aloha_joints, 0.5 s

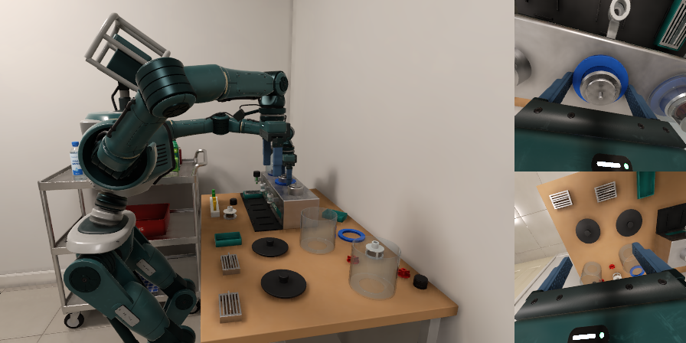R joints 139 47 -124 99 -59 91 -138, 439 -258 322, 0 0 -100, 0 100 0, 110. L joints 96 24 -106 50 103 -83 24, 619 233 136, 0 0 -100, 0 100 0, 94. Torso joints 360. Base. Camera 265 -1005 504, 17 95 -25, 98 -18 0
[1.670, 0.423, -1.856, 0.878, 1.797, -1.442, 0.426, 0.86, 2.420, 0.828, -2.157, 1.724, -1.028, 1.587, -2.408, 1.00, 0.360, 0.000, 0.000, 0.000]

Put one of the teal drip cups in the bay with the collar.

[1.671, 0.424, -1.858, 0.880, 1.798, -1.442, 0.426, 1.00, 2.420, 0.828, -2.157, 1.724, -1.028, 1.587, -2.408, 1.00, 0.360, 0.000, 0.000, 0.000]
